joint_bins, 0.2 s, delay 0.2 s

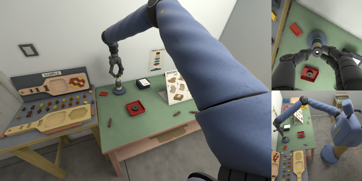R joints 115 6 -142 63 -55 43 -147, 1000 -113 199, 0 0 -100, 44 -90 0, 25, tips 0 -25 177, 15 23 178, -15 23 179. Torso joints 693. Base. Head -17 39. Camera 140 -29 700, 74 -23 -63, -30 -95 0

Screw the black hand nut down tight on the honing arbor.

121 131 145 122 108 116 196 14 128 128 128 128 128 128 128 128 128 128 128 128 128 128 128
